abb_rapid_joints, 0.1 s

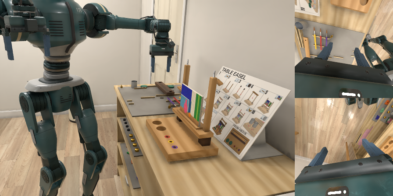R joints -11 125 25 134 122 -74 50, 303 -265 353, 0 0 -100, 0 100 0, 110. L joints 83 65 -83 109 -93 92 8, 429 309 240, 0 1 -100, -59 -81 0, 68. Torso joints 482. Base. Camera 1101 -614 483, -60 73 -33, 77 64 4
T_ROB_R: MoveAbsJ [-11.3,125.0,24.5,133.9,122.4,-73.9,50.3], vmax, fine, tool0;
T_ROB_R: g_MoveTo 110.0;
T_ROB_L: MoveAbsJ [83.2,64.8,-83.3,109.0,-92.8,91.8,7.8], vmax, fine, tool0;
T_ROB_L: g_MoveTo 68.2;
Set_torso [481.6];
Set_base [0.0,0.0,0.0];

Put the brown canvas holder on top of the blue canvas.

T_ROB_R: MoveAbsJ [-11.1,124.8,24.4,133.9,122.2,-74.0,50.2], vmax, fine, tool0;
T_ROB_L: MoveAbsJ [83.3,64.7,-83.3,109.1,-92.8,91.8,7.9], vmax, fine, tool0;
Set_base [-48.8,9.5,4.6];
